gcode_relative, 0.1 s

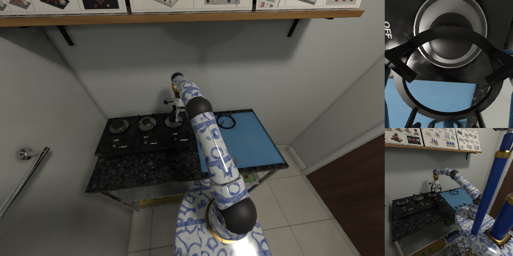R 671 130 152, 1 -1 -100, 90 -43 1, 142, tips 0 -82 146, 70 40 147, -72 41 146. Base. Camera 17 141 761, 64 -9 -76, -13 -99 0

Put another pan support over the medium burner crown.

G91 G1 X-0.9 Y18.1 Z-5.9 A0.1 B0.0 C-0.6 S132.8
